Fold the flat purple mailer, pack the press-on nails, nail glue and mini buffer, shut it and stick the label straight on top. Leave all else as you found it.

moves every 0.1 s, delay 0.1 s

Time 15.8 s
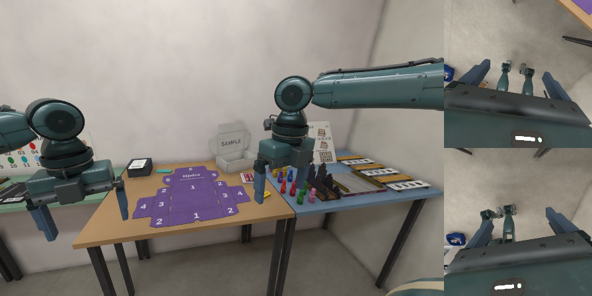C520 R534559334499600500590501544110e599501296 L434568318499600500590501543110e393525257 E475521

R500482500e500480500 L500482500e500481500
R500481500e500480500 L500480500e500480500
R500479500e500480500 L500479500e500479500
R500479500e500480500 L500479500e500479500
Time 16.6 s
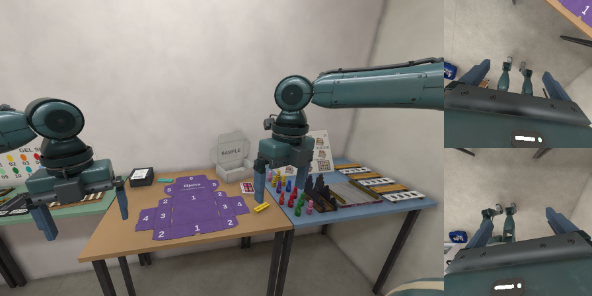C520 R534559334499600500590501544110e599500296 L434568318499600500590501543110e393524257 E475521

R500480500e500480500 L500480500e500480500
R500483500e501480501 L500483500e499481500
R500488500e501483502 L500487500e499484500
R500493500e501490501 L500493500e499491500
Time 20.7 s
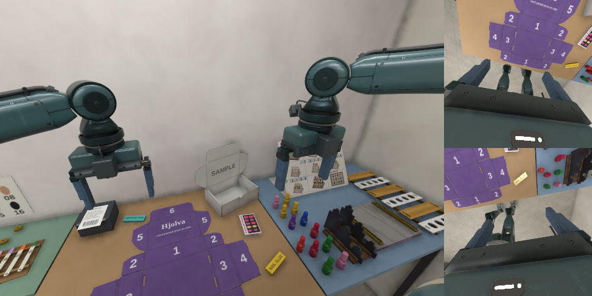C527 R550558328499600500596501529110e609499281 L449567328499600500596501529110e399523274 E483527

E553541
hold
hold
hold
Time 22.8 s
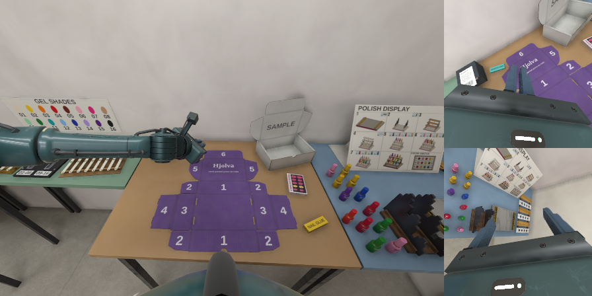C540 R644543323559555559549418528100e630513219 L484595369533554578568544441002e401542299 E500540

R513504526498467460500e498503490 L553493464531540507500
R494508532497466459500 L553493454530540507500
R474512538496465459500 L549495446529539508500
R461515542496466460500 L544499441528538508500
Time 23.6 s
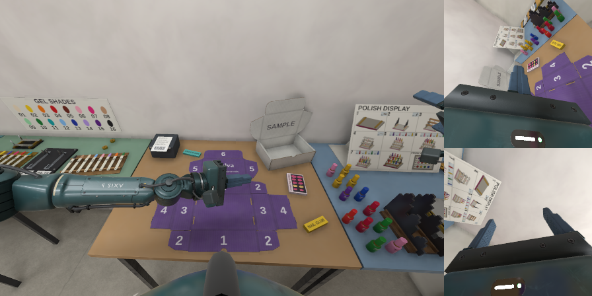C540 R625552350512511599422440516100e634525224 L521595326594521528489594469000e400563293 E500540

R434525524500470467500 L512525433525538512500e508514499
R436526520501471468500 L506530435525538512500
R451521513501478476500 L499526453519529510500
R470513506501486485500 L496518473512519508500
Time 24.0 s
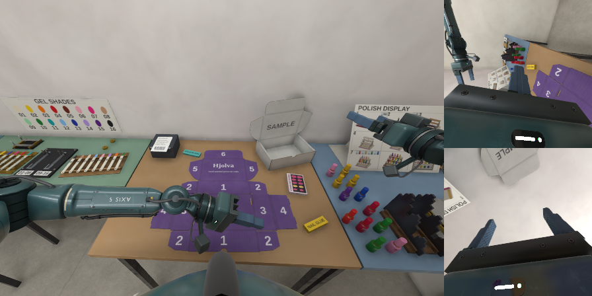C540 R599563360476514596404482478100e636537236 L526607299593535487467593515000e403569293 E500540

R480509503501490490500 L495513484508513506500
R482509502500492491500 L496513485507511505500
R482510503500492492500 L496513486507510505500
R483510503500492491500 L495512486507511505500
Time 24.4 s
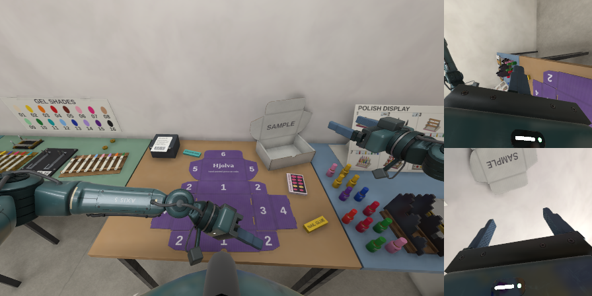C540 R591567361465517592406495466100e636543241 L524612293587544476464588531000e405568295 E500540

R482510503500492491500 L495512486507511505500
R476513502501489488500 L491518485510515507500
R468519502501484483500 L486525485515519510500
R464524501501482480500 L482530486517522513500
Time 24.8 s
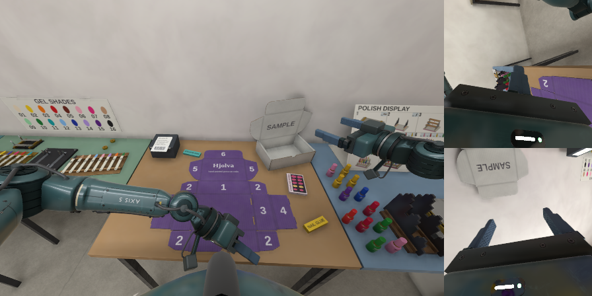C540 R581573362454521586414512451100e635545246 L521619286575556466465579551000e408566298 E500540

R459529500502478477500e493494532 L477533489520525516500
R452539497503472473500e489495539 L468537498524529520500
R447546495504467469500 L462538512529531524500
R447552492504465467500 L459533527532531528500
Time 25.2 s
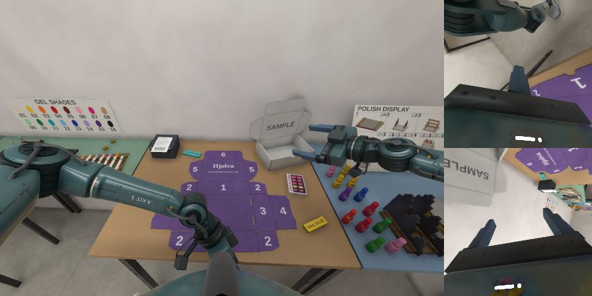C540 R562587361437538567445540426100e632543259 L510634283543583465475549583000e417558304 E500540

R450554489504464466500 L463523535530527527500
R455555487505462466500 L471513534525520521500
R460554486505461466500 L482511525517512514500e527488505
R464554486504461466500e452493551 L492518512508506507500e517503502
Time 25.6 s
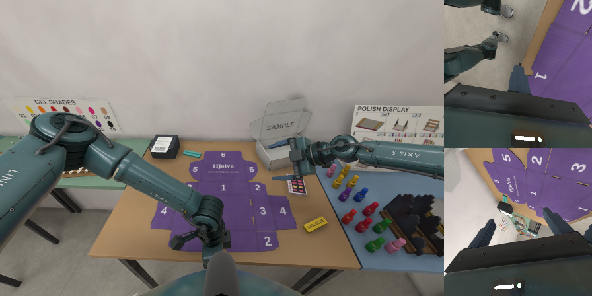C540 R542610357434567535514557419100e622542280 L496643296504600493498507600000e432547310 E500540

R467550488504461466500e445492550 L498524503e510514500
R468547489504460467500e438495548 L500523499e503518499
R466543488503460468500 L500517499e499517498
R463537488503459468500 Le497511498
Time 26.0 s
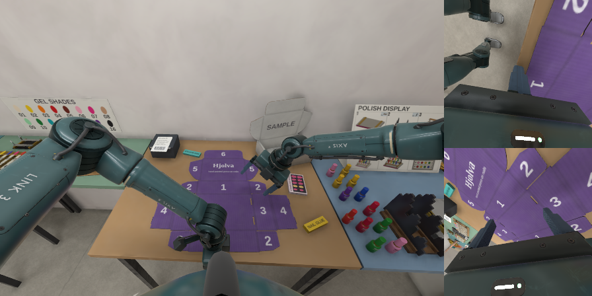C540 R528630351461592508578537450100e599539301 L495651298500600497501503600000e437549311 E500540

R462530487502463471500e426514524 L500502500e498505499
R466522489501471477500 Le500501500
R476518492500481485500
R489521497501491493500
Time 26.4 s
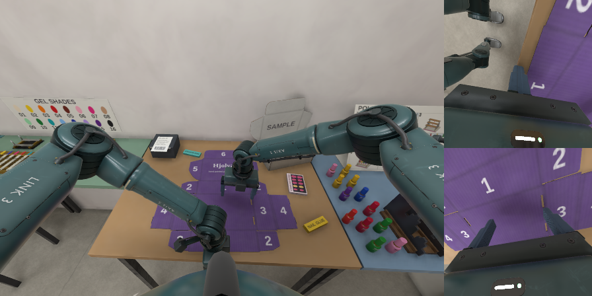C540 R514642346497600500600503496100e570543311 L495652298500600497501503600000e436552310 E500540

R497524499
R500523500e497520498
R500517500
hold
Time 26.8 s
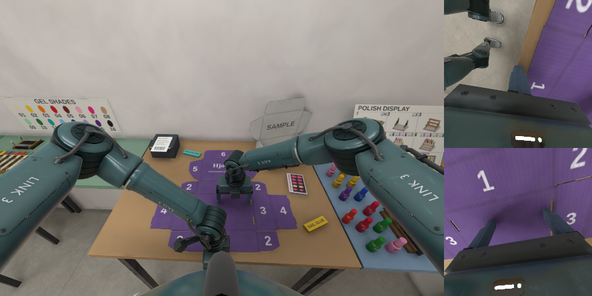C540 R512650346500600500600500500100e562550312 L494652298500600497500503600000e436552310 E500540

hold
R500503500
R500505500
R500507500
R500508500
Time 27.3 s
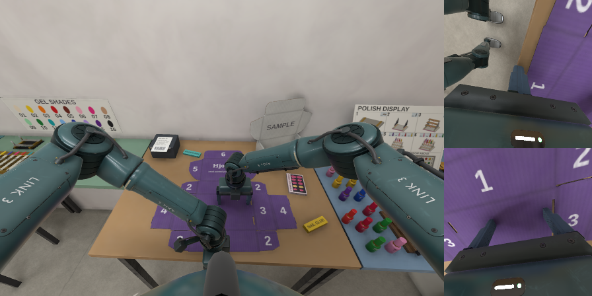C540 R512652346500600501600500500100e562552312 L494652298500600497500503600000e436552311 E500540

hold
hold
R500512500 L501501508499493500500
R500516500 L501501515499488500500
R500518500 L501501516499491500500
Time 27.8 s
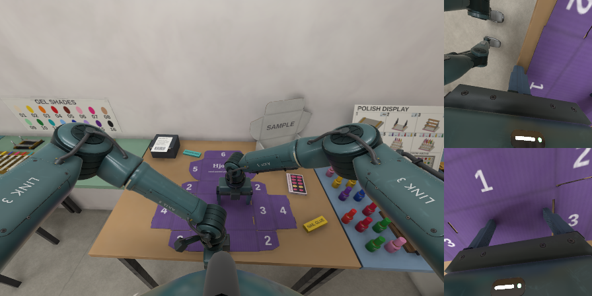C540 R512652346500600500600500500100e562553312 L495652299500600497497503600000e436552311 E500540

R500519500
L500500508500499497500
L500498508501499493500
L500497509501499485500
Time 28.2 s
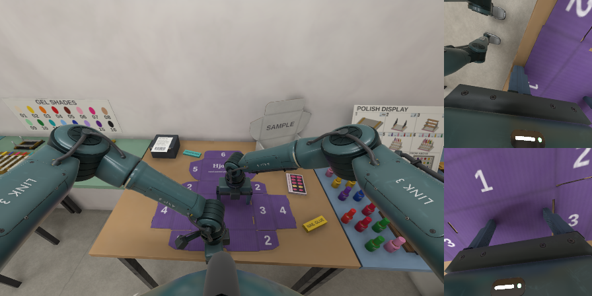C539 R512652347500600500600500500100e562553312 L495652302502600495489505599000e435553311 E500540

L500495509501499477500
L500491510504503476500
L500488511508508480500
L501485512514513488500
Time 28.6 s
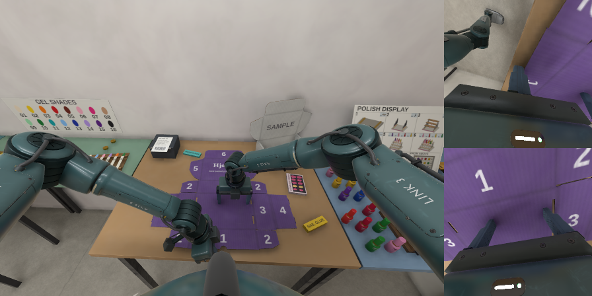C540 R512652347500600500600500499100e562553312 L495651302527596496492506600000e419554307 E500540

L501483514519515495500
L501481517522513500500
L501481520523508501500e493499497
L502484526519500504500e501500501
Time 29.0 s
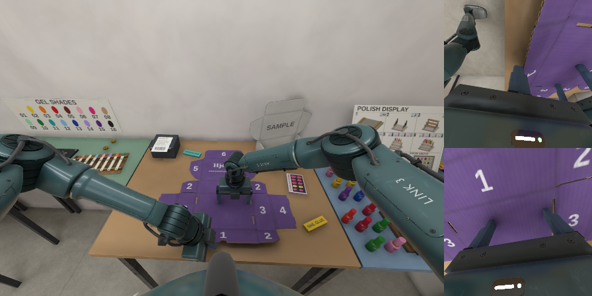C540 R512652347500600501600500499100e562553312 L494644305537592512511483598000e412553304 E500540

L500488531515494506500e508499504
L494492534512488506500
L486498533508485505500
L481503531505489504500
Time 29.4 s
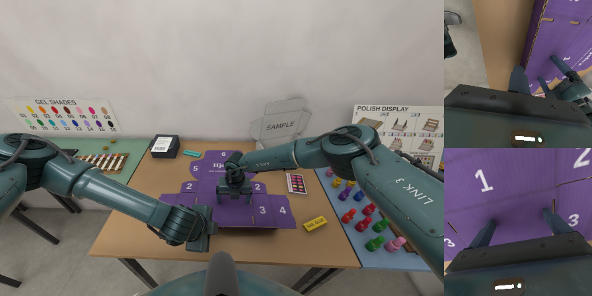C540 R512652347500600501600500499100e561553312 L494639314529590534508463592000e413553305 E500540

L480506532503495503500
L484511529499499501500
L488515526495500498500
L490518521490501496500
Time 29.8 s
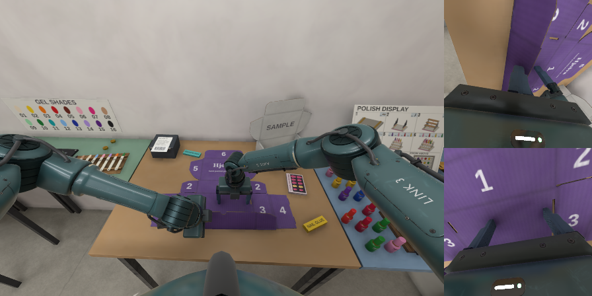C540 R512652347500600501600500499100e561553312 L487641326523589538501461592000e411553304 E500540

L492519517487502495500
L494518512488501495500e500500500
R501519498499499500500 L493517511490500498516e501503500
L490502510496498502500e499496500
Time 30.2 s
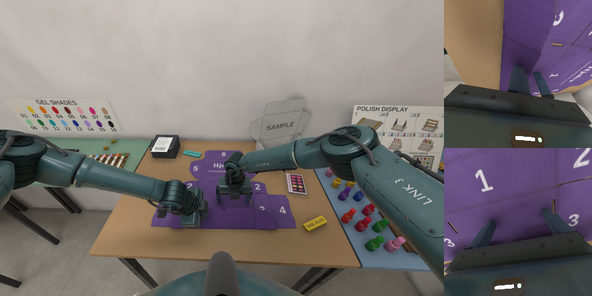C539 R512652348500600501600500499100e561554313 L486644330531592525501474596000e410551305 E500540

L484484512502497507500
L470475522503497510500
L460477527501497512500
L451491531496497513500e488488494
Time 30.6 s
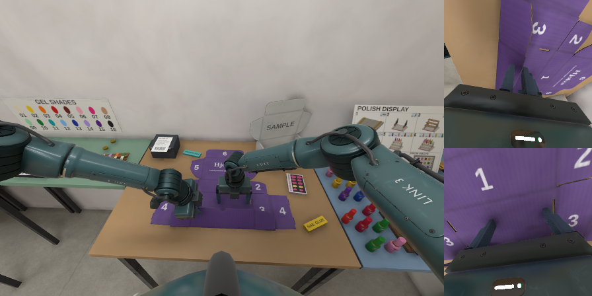C540 R512652347500600500600500498100e561553312 L480639333525594523500476597016e408545303 E500540

L448503538493498514500e493500496
L455514544490500512500e508509504
L466519548489501511500
L478522546489502508500
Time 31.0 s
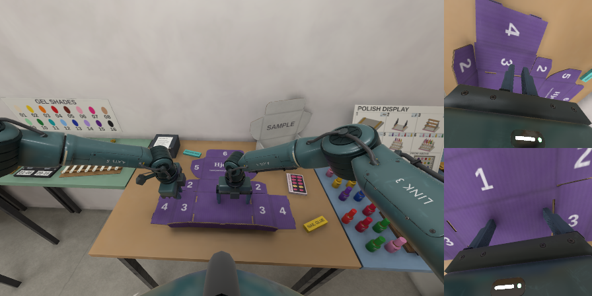C540 R512652347500600500600500498100e562553312 L460638347506599516501484599016e407543302 E500540

L485521541490503506500
L491520530493503504500
L496519518496502502500
L498520508
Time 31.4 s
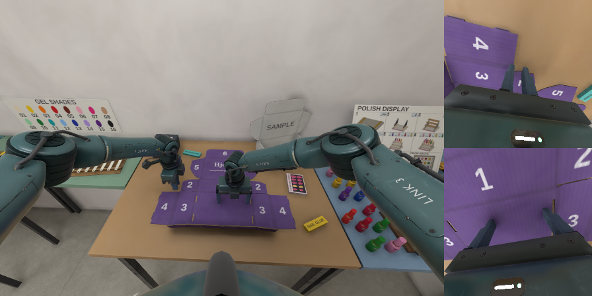C540 R512652347500600500600500498100e561553312 L452647364497600501506500600016e421554307 E500540

L500519504
L500514503
L500508502
hold
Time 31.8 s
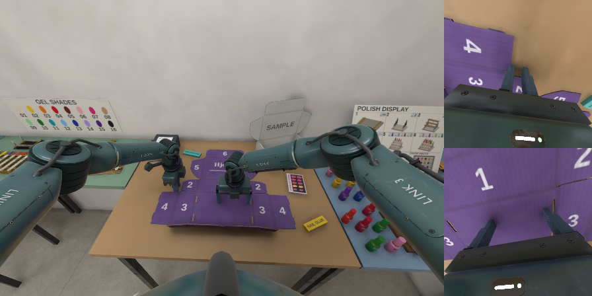C539 R512652348500600501600500498100e561553312 L452652365497600500506500600017e425559308 E500540

L500508502
hold
L500501506500501501500
L500492510500502500500
L500495512501502500500
L501508507
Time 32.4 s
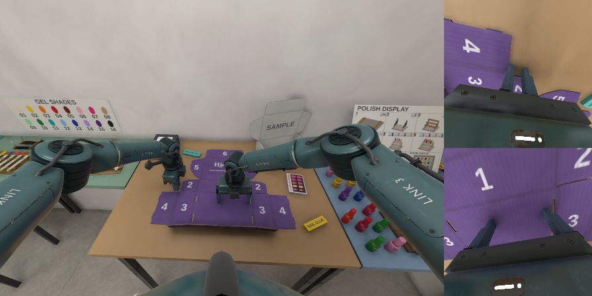C540 R512652347500600501600500498100e561553312 L452650366497600499508501600016e426559308 E500540

L501514503500501500500
L500509502
hold
hold
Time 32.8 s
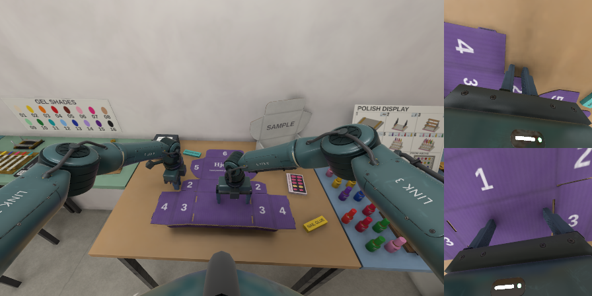C540 R512652347500600501600500498100e561553312 L452652367497600500509500600016e428561308 E500540

L506503503
L512502503
L513502502
L508502501
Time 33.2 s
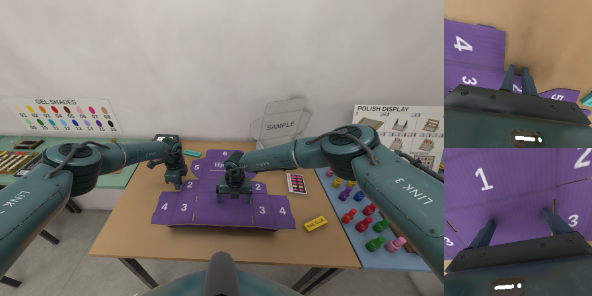C540 R512652347500600501600500498100e562553312 L454652368496600500509500600016e430561308 E500540

L508501501501501499500
L508499501503501499500
L508497502508501498500
L508496502513500498500
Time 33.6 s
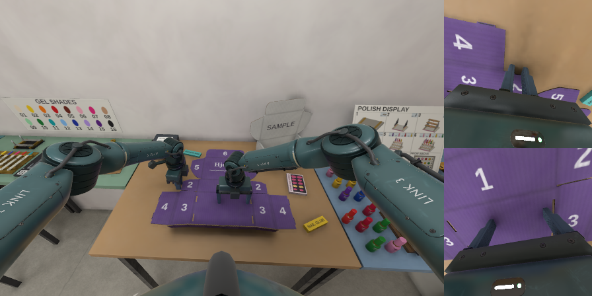C540 R512652347500600500600500498100e562553312 L454652368495600502509498600016e429560308 E500540

L509493502513499495500
L511490501510497492500
L512487501505495488500
L514485501501494484500
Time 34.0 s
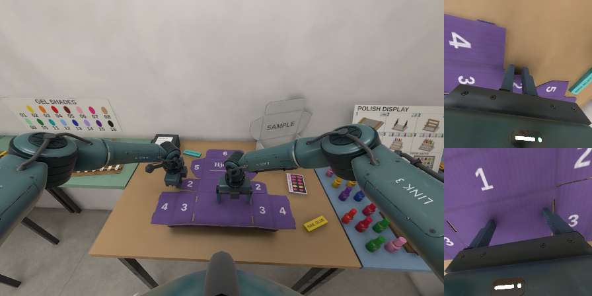C540 R512652347500600501600500498100e562553312 L454649368498598519506481598016e420554307 E500540

L519484502499496480500
L523483502499499481500
L528486501497501492500e505493503
L531492501495501504500e527491513
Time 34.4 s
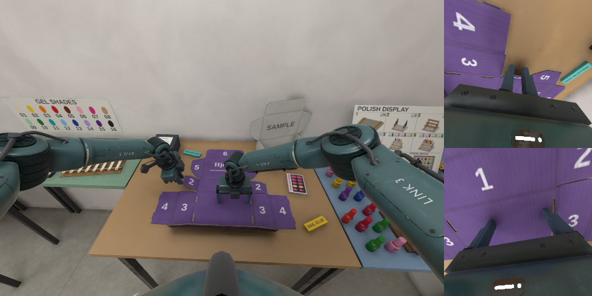C540 R512652348500600501600500498100e562553312 L459641368519596520496481598016e411552304 E500540

L533498501488504505500
L530501500483506499500
L529505499487505492500
L527509500495503490500
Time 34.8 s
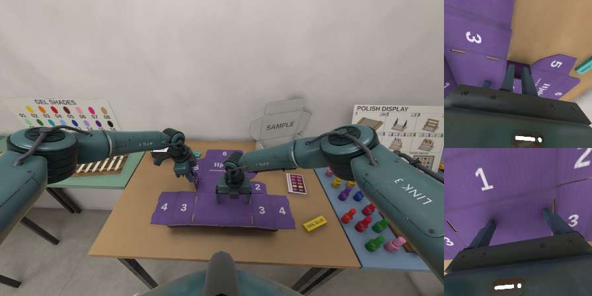C540 R512652347500600501600500498100e561553312 L471639367517598504501496600016e424553309 E500540

L524514501499501491500
L520518501500500493500
L517522501
L512521500
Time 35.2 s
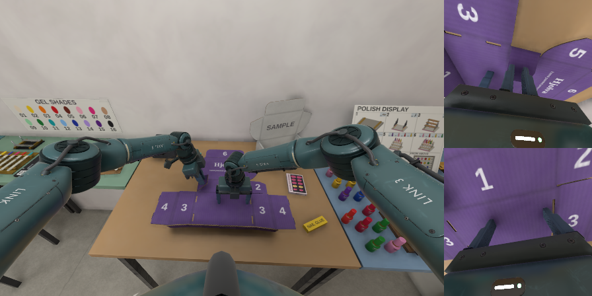C540 R512652347500600501600500498100e561553312 L481643367530596499504500600016e431560309 E500540

L507509493
R502516497499498500460 L502496484
R504503497499500500460 L498489474
R509489500500501500460 L497491465499500500540
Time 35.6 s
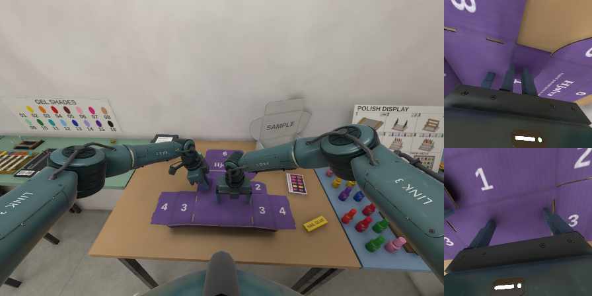C540 R512652347500600500600500498100e561553312 L484646363530595500503499600016e430562308 E500540

R526484512500499502461 L498497457499500505540
R542486524501496503500 L499506454500500512540
R553495530500495504500 L501515465500500518540e519484508
R552499531500495504500 L502519479500500520533
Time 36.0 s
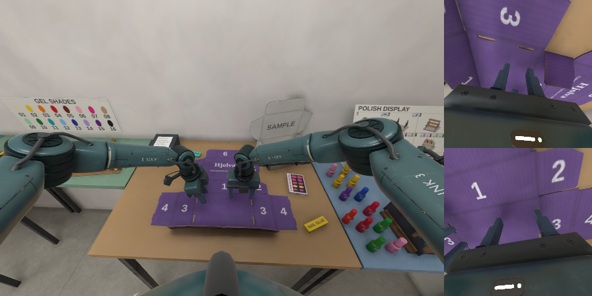C540 R522647351498600500600502500062e571550311 L484645346523597500503500600039e421553307 E500540

R546501527500495503500 L501519491500500516500
R536502522501496502500 L500519497500500509500
R523506514501497502500 L499515500500500504500
R512513508 L499515500
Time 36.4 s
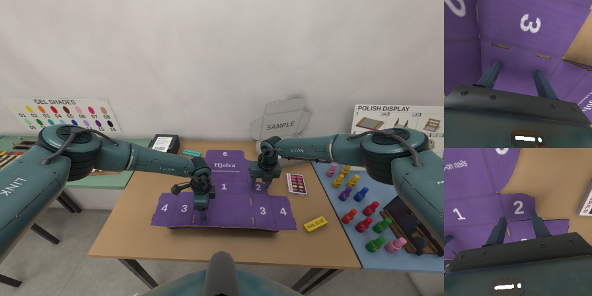C540 R539647361493600500600507506050e579553308 L484652340502600500503500600070e432552309 E500540

R504518504 L499516500
R500517503
R499512502
hold
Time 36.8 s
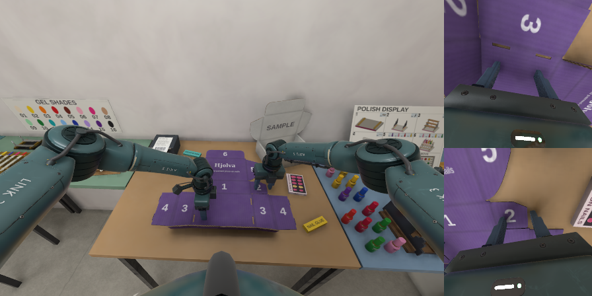C540 R544652365492600500599508508050e578559308 L484652341500600500503500600072e433553311 E500540

hold
R494505502
R490503502
R488503502
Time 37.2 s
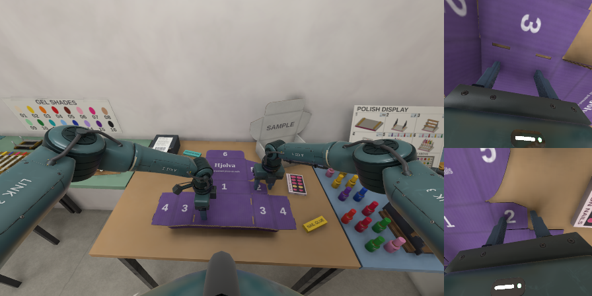C540 R544653365493600500599507507051e577559309 L484652341500600500503500600072e433553311 E500540

R491503502
R492502502502499501500
R492501502507499501500
R493499502515499501500
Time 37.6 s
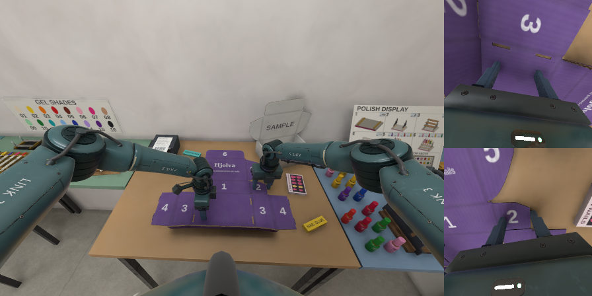C540 R542653365494600501600506507051e576558309 L484652341499600500503500600072e433553311 E500540

R493497501522500502500e525481497
R491494500523503503500e527488493
R490491501518507505500e521495493
R488486503510511508500
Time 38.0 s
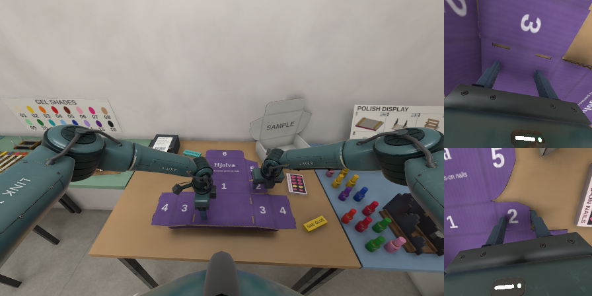C540 R542651365496596529600503507051e585552308 L484652341500600500502500600072e433553311 E500540

R487481505503513512497
R492479505499509515500
R492480503497503516497
R488486502495500506497
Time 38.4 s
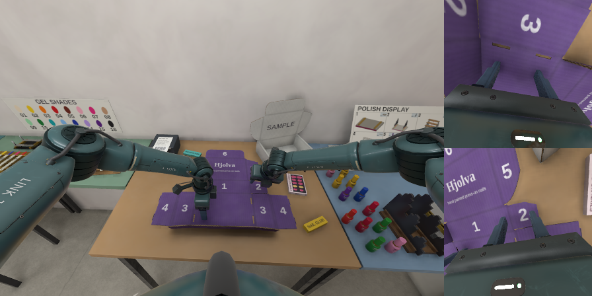C540 R539644366490592538599514492047e592550305 L484652341500600500502500600072e433553311 E500540

R484494502491498493500
R485504506487495483497
R491511509485493481500
R496510507489494487497
